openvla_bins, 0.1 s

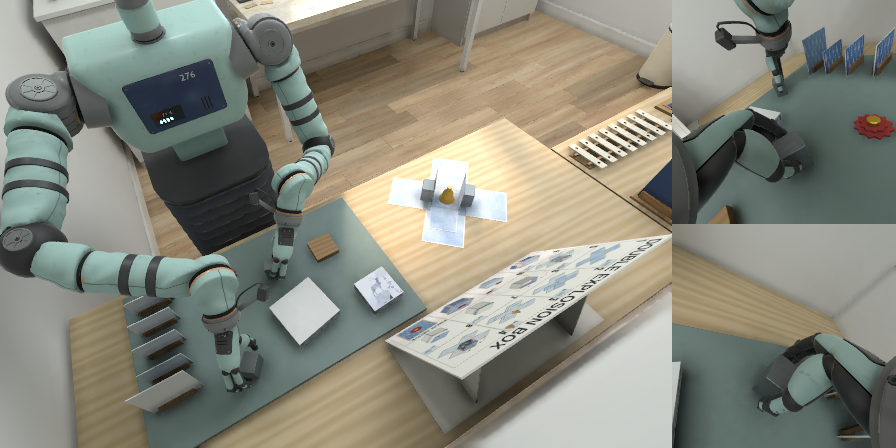R -170 277 683, 25 57 79, -10 82 -56, 56, tips 13 5 105, 17 74 105, 3 73 105. L -143 101 812, -30 64 71, -16 -77 62, 24, tips 13 -21 104, 19 -57 105, 3 -58 106. Base. Camera 740, -7 -59 -80

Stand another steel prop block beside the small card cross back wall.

128 128 128 123 137 122 179 128 128 128 128 128 128 128 128 128 128 128 128 128 128 128 31 128 128 128 128 128 128 128 128 128 128 128 128
